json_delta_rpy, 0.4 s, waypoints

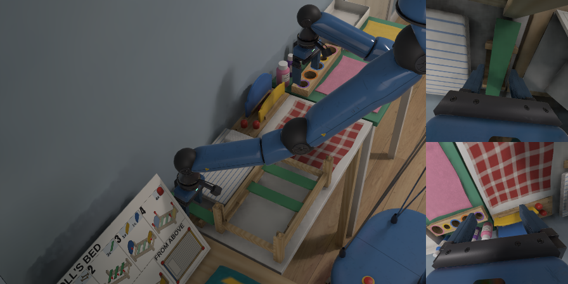R 531 -18 187, 0 0 -100, 0 100 0, 94. L 525 574 44, 8 1 -100, -15 99 0, 56. Base. Camera -254 1136 1312, 52 -46 -72, -72 -68 -9

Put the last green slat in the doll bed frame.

{"right": {"position": {"x": 0.7, "y": 0.7, "z": -0.4}}, "left": {"rotation": {"roll": 0.2, "pitch": -0.3, "yaw": 0.0}, "grip": 0.17}, "base": {"forward": -0.5, "left": -0.5, "turn_left": 0.0}}
